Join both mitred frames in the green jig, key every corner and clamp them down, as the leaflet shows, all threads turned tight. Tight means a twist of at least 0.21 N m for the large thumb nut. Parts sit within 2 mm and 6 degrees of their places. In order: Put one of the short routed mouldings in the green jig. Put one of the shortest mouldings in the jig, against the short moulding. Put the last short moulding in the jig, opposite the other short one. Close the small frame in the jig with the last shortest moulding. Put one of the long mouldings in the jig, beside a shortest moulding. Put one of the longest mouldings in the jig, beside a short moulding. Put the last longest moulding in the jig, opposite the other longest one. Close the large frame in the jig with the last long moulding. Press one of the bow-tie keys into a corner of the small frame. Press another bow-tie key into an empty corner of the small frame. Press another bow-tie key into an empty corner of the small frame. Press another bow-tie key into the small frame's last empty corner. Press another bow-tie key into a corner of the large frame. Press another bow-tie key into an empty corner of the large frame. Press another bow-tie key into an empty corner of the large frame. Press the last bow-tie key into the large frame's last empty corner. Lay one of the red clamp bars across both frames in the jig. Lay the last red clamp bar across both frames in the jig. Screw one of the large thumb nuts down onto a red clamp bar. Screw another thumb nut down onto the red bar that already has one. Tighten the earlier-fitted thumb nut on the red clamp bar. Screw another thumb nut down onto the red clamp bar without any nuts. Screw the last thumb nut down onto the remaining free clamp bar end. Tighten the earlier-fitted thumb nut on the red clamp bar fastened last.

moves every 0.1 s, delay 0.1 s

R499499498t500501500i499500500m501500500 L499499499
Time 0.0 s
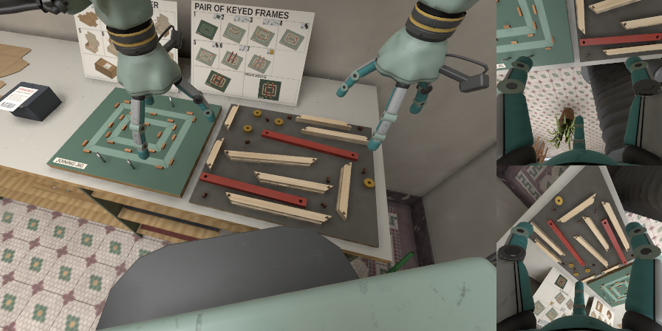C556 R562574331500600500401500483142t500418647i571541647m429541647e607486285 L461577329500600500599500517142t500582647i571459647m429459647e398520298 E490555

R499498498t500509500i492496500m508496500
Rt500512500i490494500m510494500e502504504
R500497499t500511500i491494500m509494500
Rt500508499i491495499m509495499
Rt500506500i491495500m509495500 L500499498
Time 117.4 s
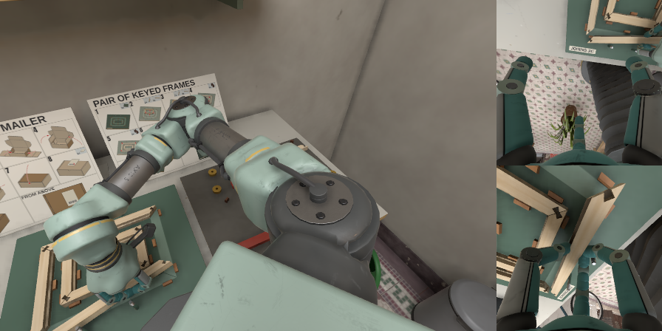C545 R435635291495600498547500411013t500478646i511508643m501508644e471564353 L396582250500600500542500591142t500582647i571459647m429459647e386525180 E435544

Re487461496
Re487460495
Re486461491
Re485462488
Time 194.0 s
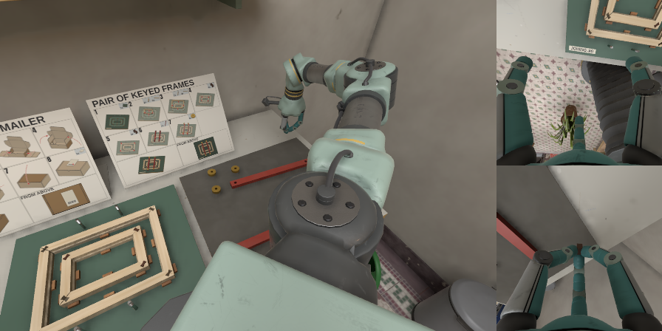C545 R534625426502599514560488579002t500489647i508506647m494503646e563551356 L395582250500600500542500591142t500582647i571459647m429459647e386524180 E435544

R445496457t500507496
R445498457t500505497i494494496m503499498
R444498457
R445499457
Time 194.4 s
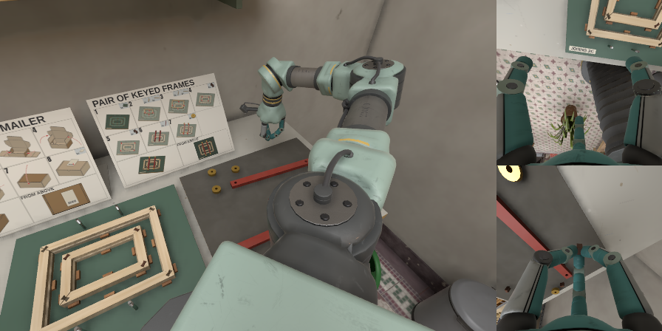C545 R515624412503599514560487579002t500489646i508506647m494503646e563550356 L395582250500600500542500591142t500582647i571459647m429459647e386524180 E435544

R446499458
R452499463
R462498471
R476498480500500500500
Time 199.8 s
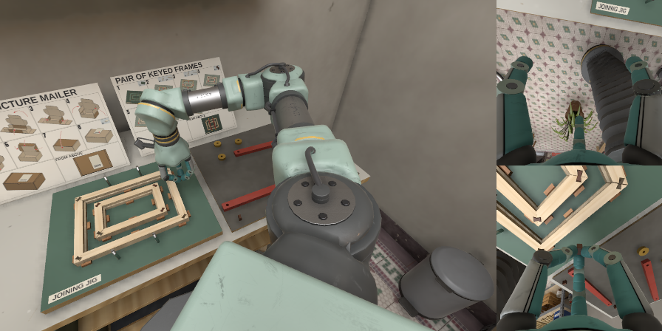C545 R446623361500600507566495575002t500489646i508506647m494503646e513557368 L396582250500600500542500591142t500582647i571459647m429459647e386524180 E435544

R448498459498503502500
R448498458498503501500
R447498458498503502500
R447499459498502502500
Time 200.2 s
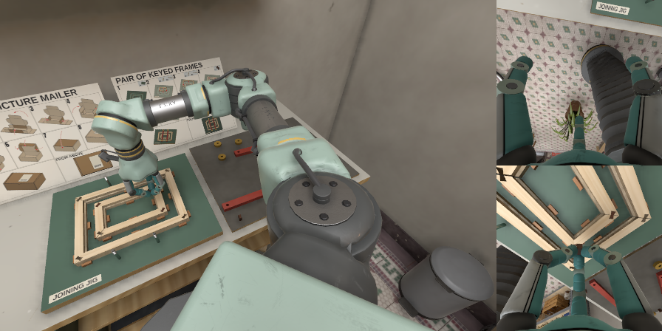C545 R428623347498600505568498573002t500489646i508506647m494503646e494559364 L396582250500600500542500591142t500582647i571459647m429459647e386524180 E435544

R449500460498502502500
R452501461498502501500
R456504464498502501500
R463507470
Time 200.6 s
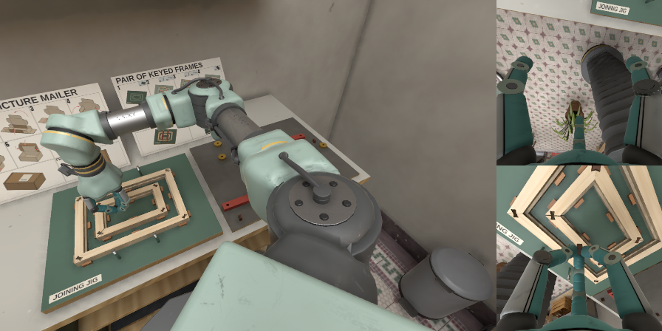C545 R410624334497600502570500571002t500489646i508506647m494503646e476561356 L396582250500600500542500591142t500582647i571459647m429459647e387524180 E435544

R474511479499501501500
R484512487
R493509493
hold
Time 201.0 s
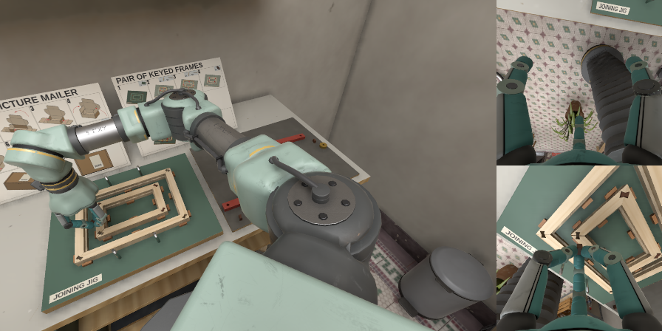C545 R401628328497600501571501570002t500489646i508506647m494503646e469564352 L396582250500600500542500591142t500582647i571459647m429459647e387524180 E435544

R500501498
hold
hold
hold
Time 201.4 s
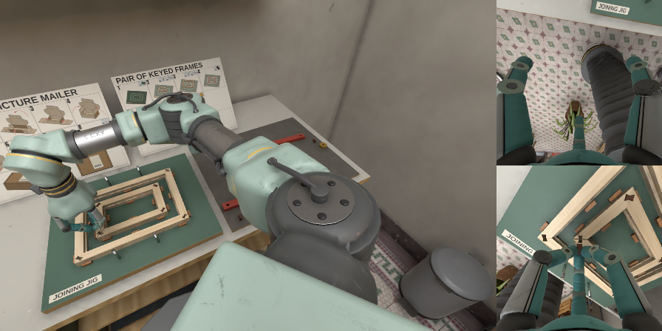C545 R400629327496600501571502570002t500489646i508506647m494503646e468565351 L396582250500600500542500591142t500582647i571459647m429459647e387524180 E435544

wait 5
R502498499
hold
hold
hold
R501506500
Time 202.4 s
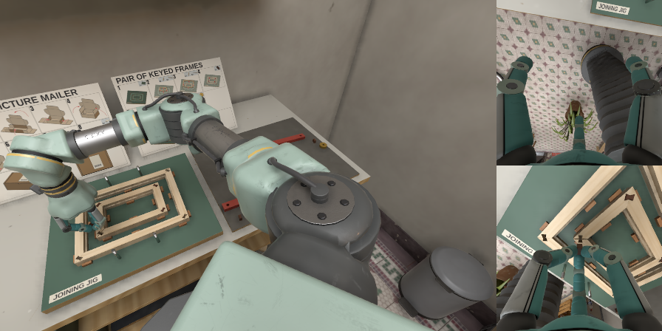C545 R401629327496600501571502570002t500489646i508506647m494503646e469565352 L396582250500600500542500591142t500582647i571459647m429459647e387524180 E435544

R502513500
R502519500501499500500
R502517500
R502512500501499500500
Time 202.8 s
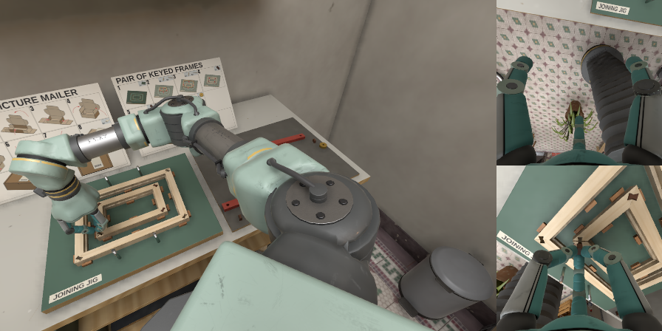C545 R401634327496600502571501571002t500489646i508506647m494503646e469568351 L396582250500600500542500591142t500582647i571459647m429459647e387524180 E435544

R501506500
hold
R501500499
hold
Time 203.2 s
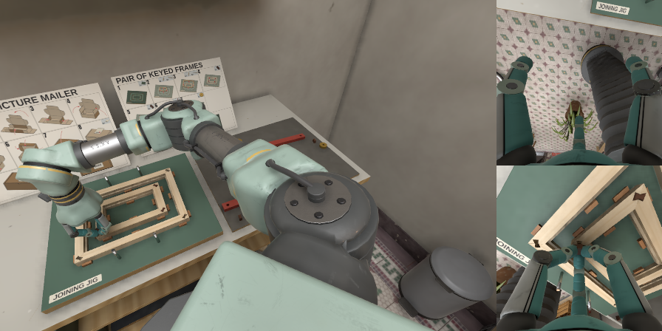C545 R401636328496600502570501571002t500489646i508506647m494503646e469569351 L396582250500600500542500591142t500582647i571459647m429459647e387524180 E435544

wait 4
R501500499500499500500
R500501499500498500500
R500501499500496500500
R500501498
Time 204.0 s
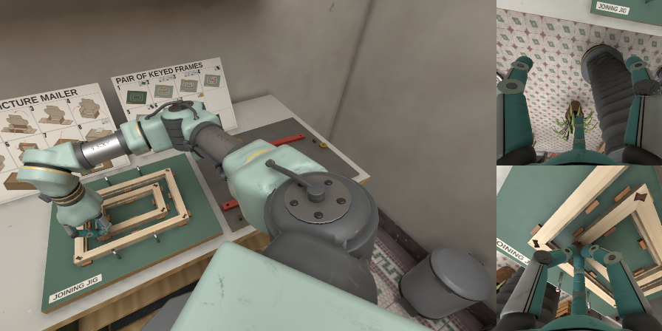C545 R401637328497600502569501572002t500489646i508506647m494503646e469569351 L396582250500600500542500591142t500582647i571459647m429459647e387524180 E435544

R501500499500501500500
R501500501500505500500
R501499501500502500500
R501499500501497500500
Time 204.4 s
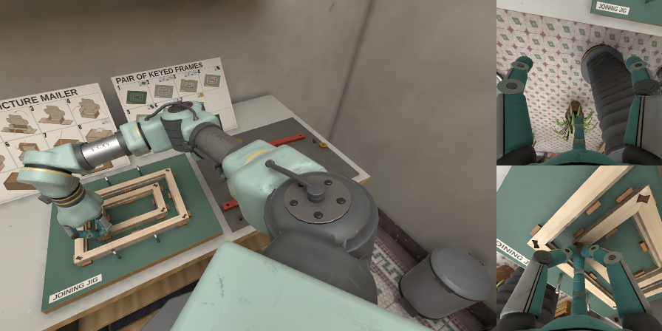C545 R401637328497600502570501571002t500489646i508506647m494503646e469569351 L396582250500600500542500591142t500582647i571459647m429459647e387524180 E435544

R501499498501499500500
R502499498500503500500
R501500498500503500500
R501500499500500500500
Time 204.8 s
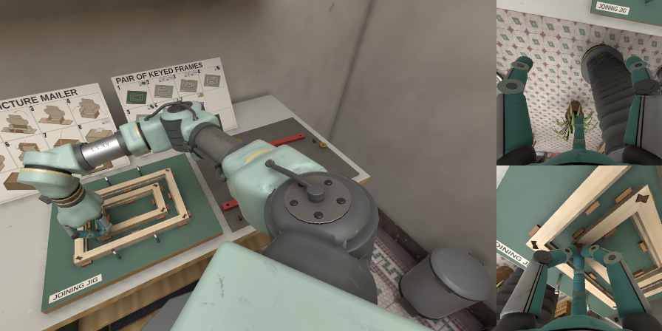C545 R401638328497600502570501571002t500489646i508506647m494503646e469569351 L396582250500600500542500591142t500582647i571459647m429459647e387524180 E435544

R500500499500498500500
R501499499500498500500
hold
hold
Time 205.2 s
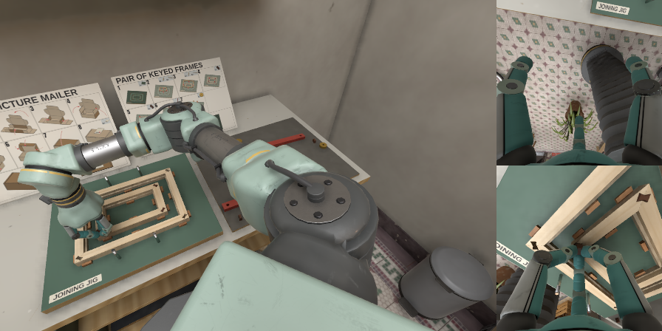C545 R401638328497600502569501572002t500489646i508506647m494503646e469569350 L396582250500600500542500591142t500582647i571459647m429459647e387524180 E435544

hold
Rt500503499i497497498m502499499
Rt500501500i499500500m501500500
Rt500498500i501501500m499501500
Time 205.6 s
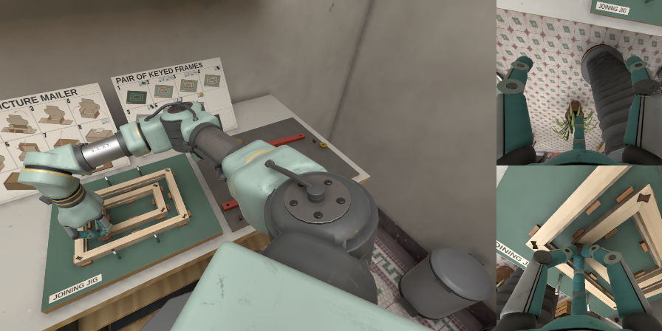C545 R401638328497600502569501572003t500489647i508507647m494503646e469569350 L396582250500600500542500591142t500582647i571459647m429459647e387524180 E435544

Rt500497500i502501500m497502500
Rt500496500i504501500m496502500
Rt500493500i508503500m492505501
Rm492504501
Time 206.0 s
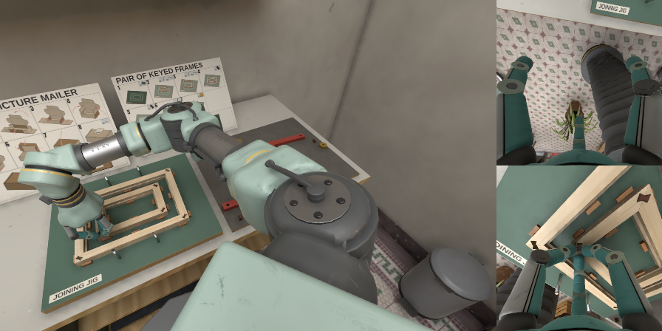C545 R401638328497600502569501572012t500484647i512508647m489506646e469569350 L396582250500600500542500591142t500582647i571459647m429459647e387524180 E435544

hold
Rt500499500m496503500
Ri501500500
Rm499501500
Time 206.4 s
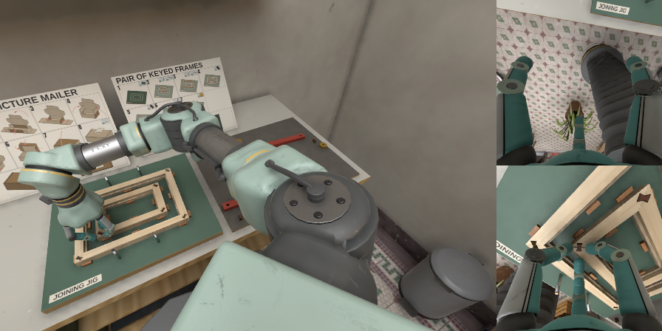C545 R401638328497600502569501572023t500480647i517510647m483510646e469569350 L396582250500600500542500591142t500582647i571459647m429459647e387524180 E435544

R501498499
R500495499
R498489500
R492487501499500499500
R485488503498500498500
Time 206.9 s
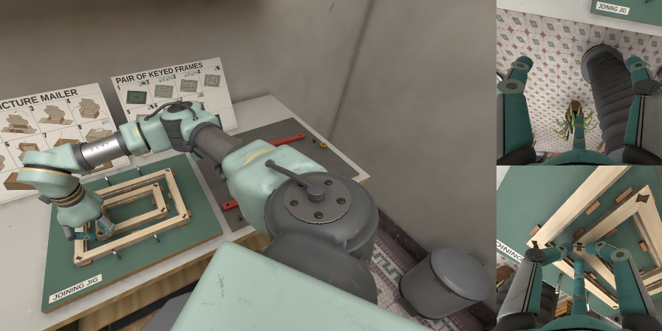C545 R400636328497600502569501572023t500480647i517510647m483510646e468568350 L396582250500600500542500591142t500582647i571459647m429459647e387524180 E435544

R482493503498500497500
R486499503
R493504501
R498507500
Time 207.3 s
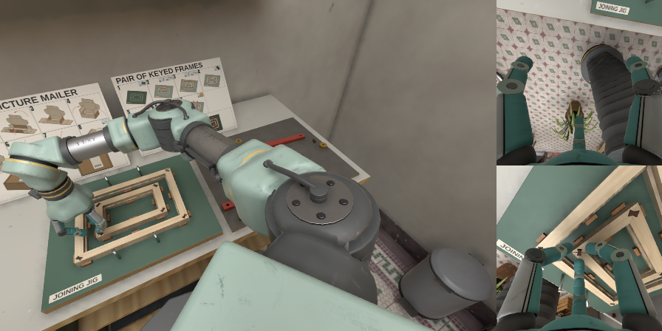C545 R395635329500600500569500572023t500480647i517510647m483510646e463567347 L396582250500600500542500591142t500582647i571459647m429459647e387524180 E435544

R501507499500500500500
R501506499
R501504499
hold
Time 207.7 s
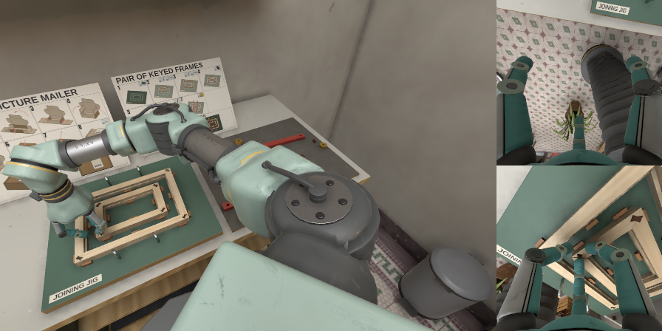C545 R395637329500600500569500572023t500480647i517510647m483510646e463568346 L396582250500600500542500591142t500582647i571459647m429459647e387524180 E435544

hold
hold
R504488500500501500500
R509476501500502500500
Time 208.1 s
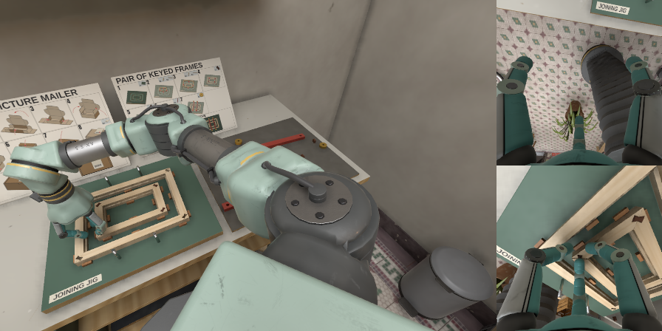C545 R395637329500600500569500572023t500480647i517510647m483510646e463568346 L396582250500600500542500591142t500582647i571459647m429459647e387524180 E435544

R524468503500507500500e519487517
R541470505500512500500e533491525
R557478507500516500500
R566487508500518500500
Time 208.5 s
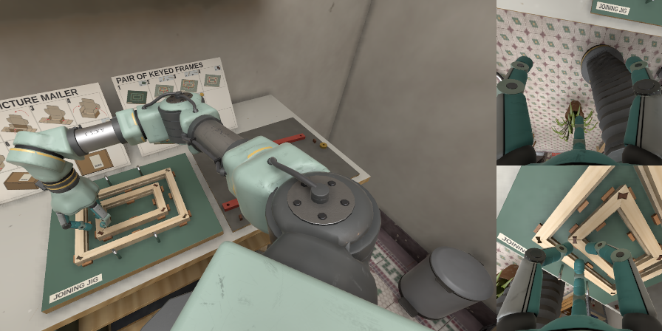C545 R406628331500600500577500564023t500480647i517510647m483510646e473564354 L396582250500600500542500591142t500582647i571459647m429459647e387524180 E435544

R569494508500519500500
R570498508500520499500
R570499508500520499500
R570499508500520499500
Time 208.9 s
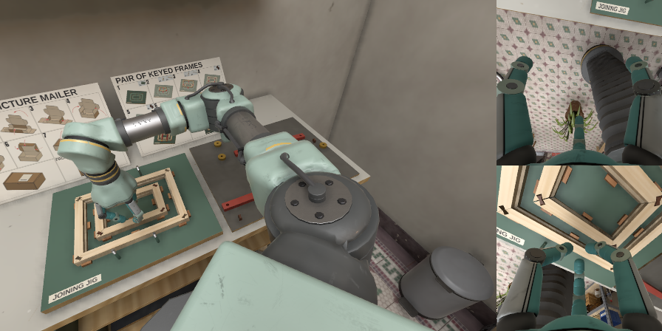C545 R429626334500600500589500545023t500480647i517510647m483510646e493564363 L396582250500600500542500591142t500582647i571459647m429459647e386524180 E435544

R570498508500520499500
R570498508500520499500
R570498508500520499500
R570499508500520500500
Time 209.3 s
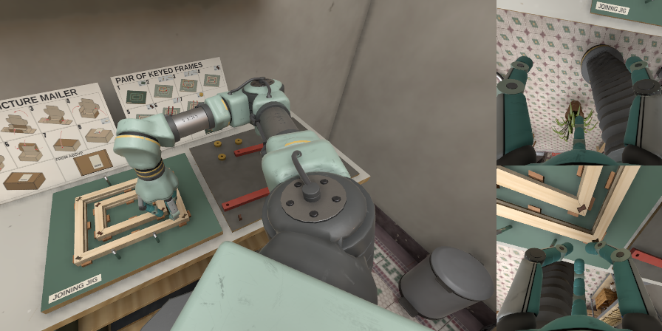C545 R453626337500600501597500522023t500480647i517510647m483510646e516563367 L396582250500600500542500591142t500582647i571459647m429459647e386524180 E435544

R569499508500520500500
R569499508500520500500
R567500507500520499500
R564502507500519499500
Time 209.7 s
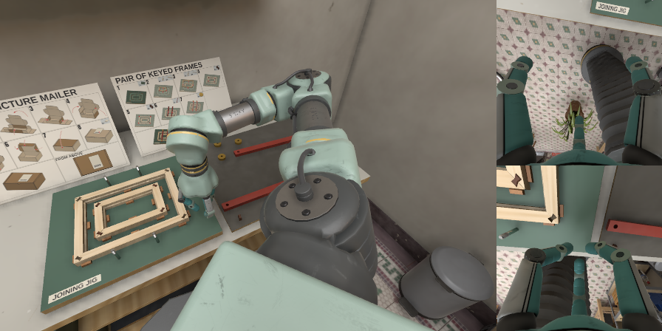C545 R476627340500600501600500499023t500480647i517510647m483510646e541557365 L396582250500600500542500591142t500582647i571459647m429459647e386524180 E435544

R557509506499516500500
R548515505500513500500
R533519503500509500500
R519519501
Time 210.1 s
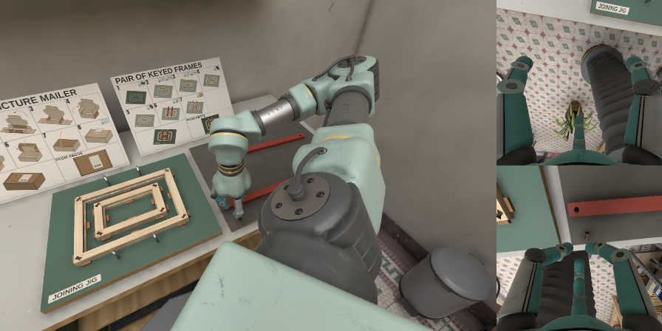C545 R493631342500600500598500482023t500480647i517510647m483510646e557549360 L395582250500600500542500591142t500582647i571459647m429459647e386524180 E435544

R508514500500503500500
R504508499
hold
hold
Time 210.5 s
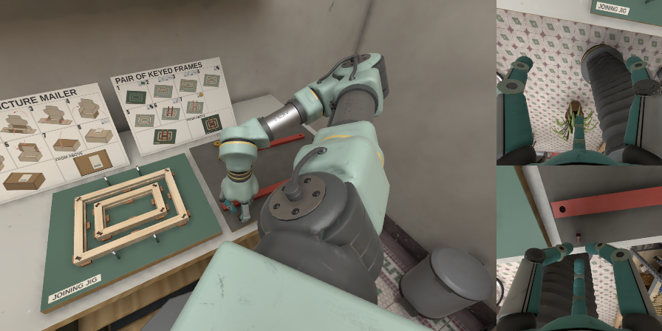C545 R495635343500600500598500479023t500480647i517510647m483510646e558549359 L395582250500600500542500591142t500582647i571459647m429459647e386524180 E435544

hold
hold
R500499499
hold
hold
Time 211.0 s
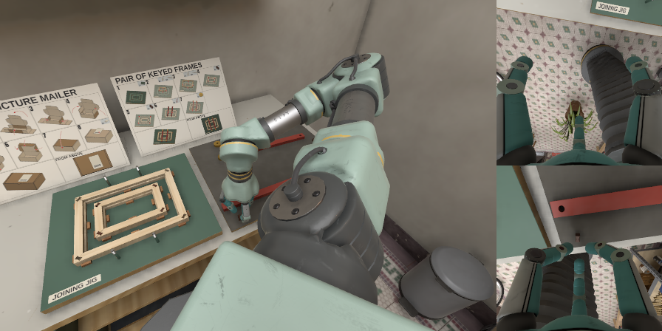C545 R495635343500600500598500479023t500480647i517510647m483510646e558549360 L395582250500600500542500591142t500582647i571459647m429459647e386524180 E435544

hold
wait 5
R499506499500501500500
R498513499500503500500
R498519499
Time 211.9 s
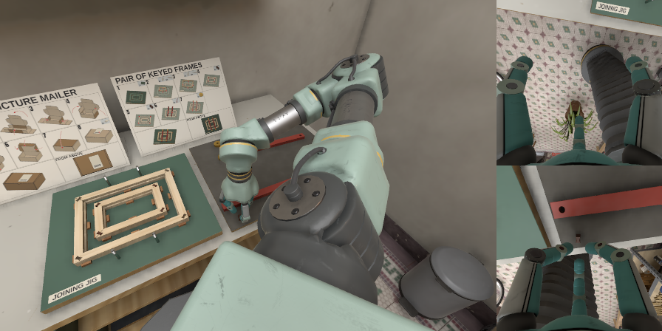C545 R495637343500600500598500478023t500480647i517510647m483510646e556550360 L395582250500600500542500591142t500582647i571459647m429459647e386524180 E435544

R499519500500503500500
R499516499
R500512499
R500507498
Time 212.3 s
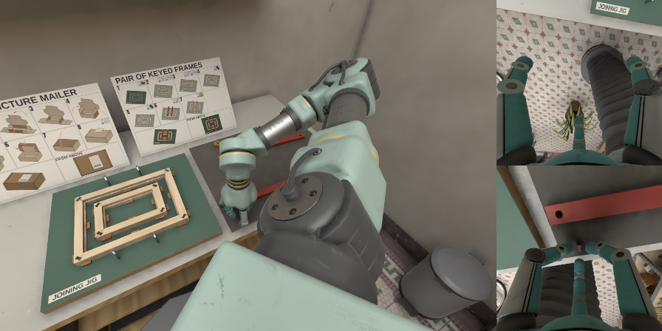C545 R494644343500600500597500476023t500480647i517510647m483510646e554552361 L395582250500600500542500591142t500582647i571459647m429459647e386524180 E435544

R501503498
hold
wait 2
R500499499t500505500i495497500m504498500
hold
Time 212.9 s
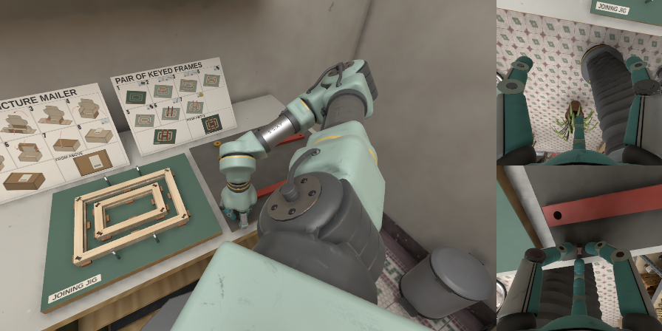C545 R494645343500600500597500476023t500481647i517510647m483510646e554553361 L395582250500600500542500591142t500582647i571459647m429459647e386524180 E435544

Rt500505500i495497500m504498500
Rt500505500i495497500m504497500
Rt500505500i495497500m504497500
Rt500505500i495497500m504497500
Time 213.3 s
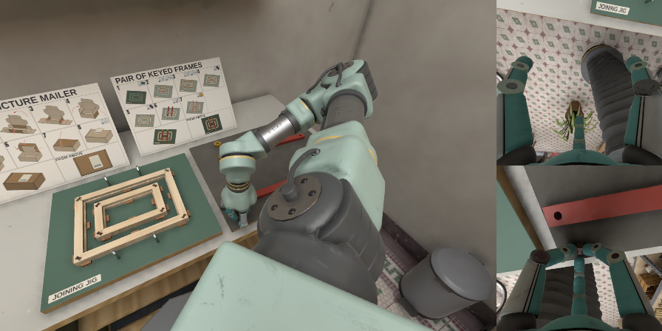C545 R494645343500600500597500476010t500487647i511506647m488507647e553553361 L395582250500600500542500591142t500582647i571459647m429459647e386524180 E435544

Rt500501500i499499499m505497500
Rm505498500
Rm505497500
R501499499t500504498i496497498m502499498
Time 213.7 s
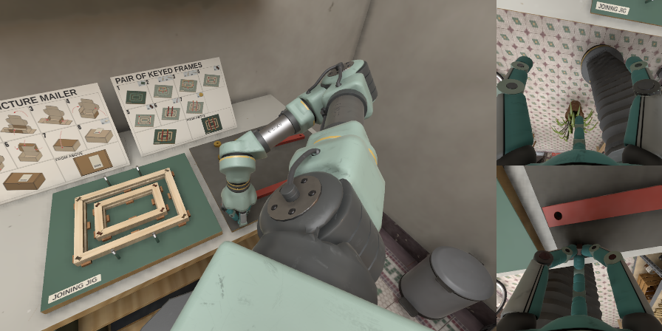C545 R494645343500600500597500476005t500488647i510506647m493504647e553553361 L395582250500600500542500591142t500582647i571459647m429459647e386524180 E435544

Rt500507497i491495496m505497496
hold
Ri493495496
hold
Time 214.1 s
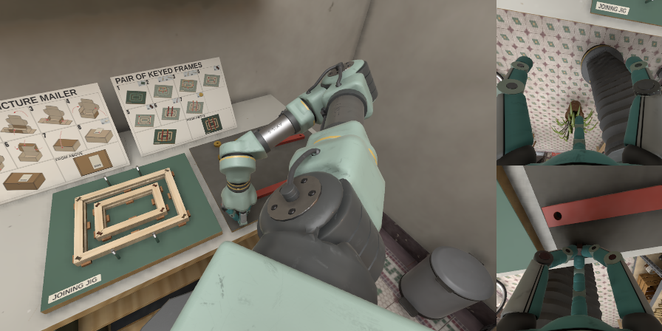C545 R494645343500600500597500476002t500490647i508506647m494504646e554553361 L395582250500600500542500591142t500582647i571459647m429459647e386524180 E435544

hold
hold
R501492499
R501480499
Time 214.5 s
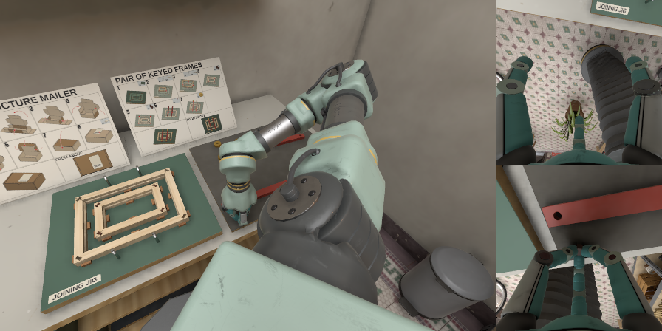C545 R494645343500600500597500476002t500490647i508506647m494504646e554553361 L395582250500600500542500591142t500582647i571459647m429459647e386524180 E435544

R500466498
R498454498500501500500
R489453498501504500500
R473458497501510500500
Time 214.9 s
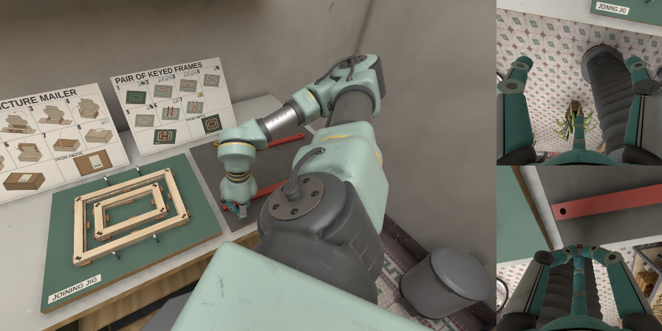C545 R493632343500600500597500474002t500490647i508506647m494504646e557548360 L395582250500600500542500591142t500582647i571459647m429459647e386524180 E435544

R457469496501516499500t500507497i493493496m506497497
R446481496501520499500i492493495m506497496
R440490496502522499500m507496496
R439496496502523500500t500507496e431526513
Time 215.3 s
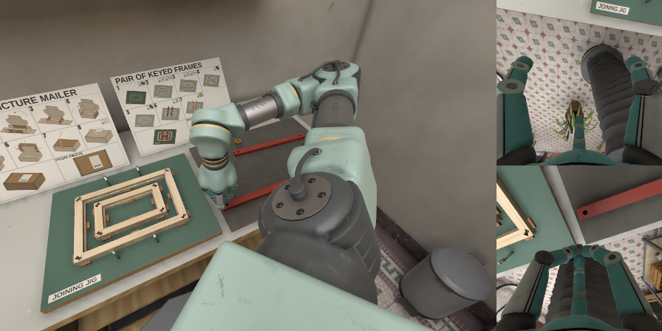C545 R477624342501600501589500455002t500490647i508506647m494503646e542556365 L395582250500600500542500591142t500582647i571459647m429459647e386524180 E435544

R441500495502522500500
R446504495502521501500
R456509495502517501500
R469513497502512501500
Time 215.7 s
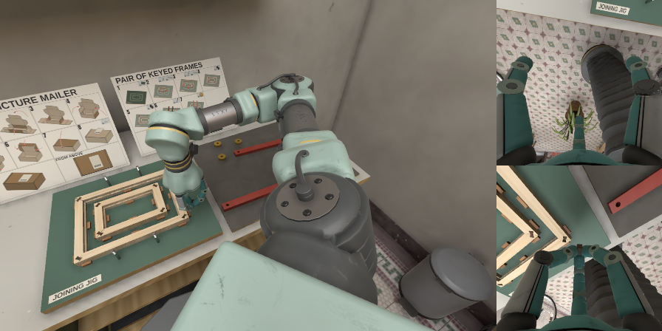C545 R458625341501600503575501434002t500490646i508506647m494503646e522564367 L396582250500600500542500591142t500582647i571459647m429459647e386524180 E435544

R482512498501507500500
R492508499
hold
R500501499
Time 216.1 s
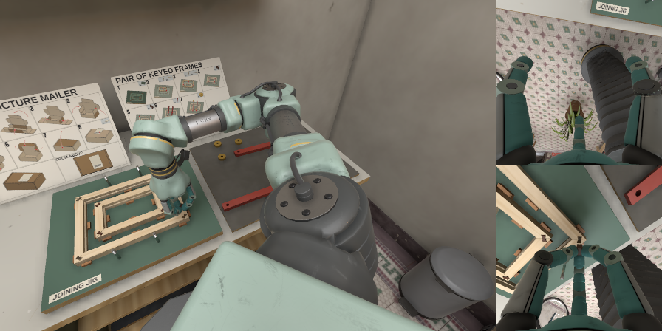C545 R453629341502600504571501430002t500490646i508506647m494503646e517566367 L396582250500600500542500591142t500582647i571459647m429459647e386524180 E435544

hold
R500499498
hold
hold
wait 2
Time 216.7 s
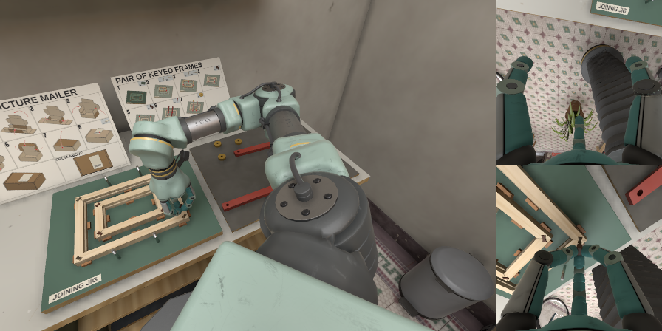C545 R453629341502600504571501430002t500490646i508506647m494503646e517567367 L396582250500600500542500591142t500582647i571459647m429459647e386524180 E435544

R501505498501501500500i492492495m506497497
R501513497
R501518496
R501516497501501499500
R501511498
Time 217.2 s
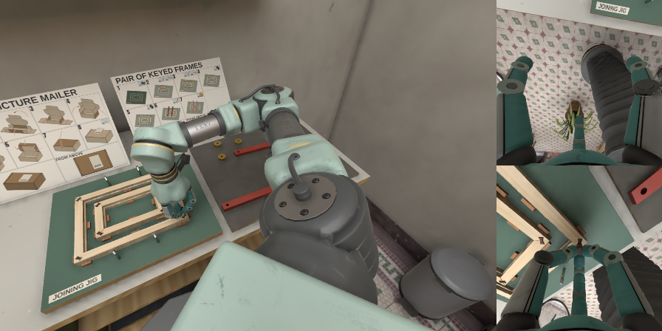C545 R453634340502600504570502429002t500490647i509506647m494503646e516569366 L396582250500600500542500591142t500582647i571459647m429459647e386524180 E435544

hold
R500502498
hold
hold
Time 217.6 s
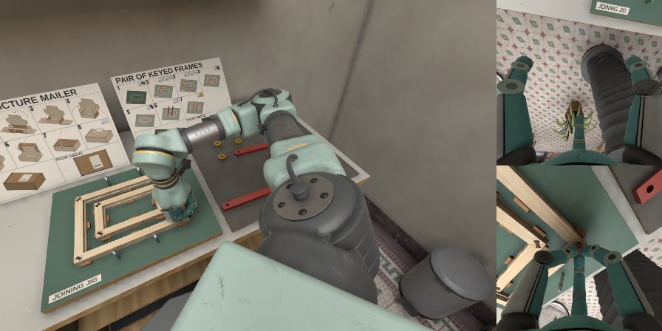C545 R453636340503600505570502429002t500490647i509506647m494503646e515570366 L396582250500600500542500591142t500582647i571459647m429459647e386524180 E435544

R501498499
R501498499
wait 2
R501500499501499500500
R501501500501498500500
R501502500501496500500
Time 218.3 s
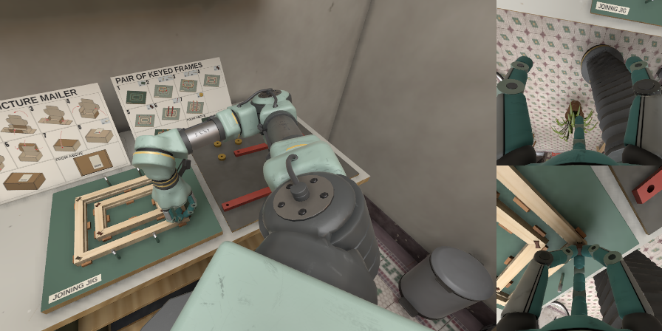C545 R453637340503600506571502429002t500490647i509506647m494503646e516570366 L396582250500600500542500591142t500582647i571459647m429459647e386524180 E435544

R500501499
R501501499500501500500
R502500498500505500500
R502499499500502500500
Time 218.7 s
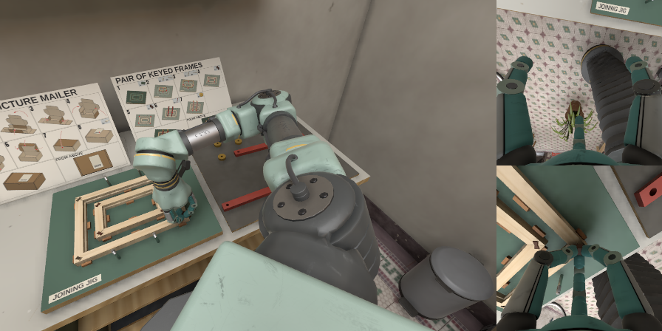C545 R453638340503600506571502429002t500490647i509506647m494503646e516571366 L396582250500600500542500591142t500582647i571459647m429459647e386524180 E435544

R501499499500497500500
R500499499500499500500
R500499498500503500500
R500500498i491492494m505497497
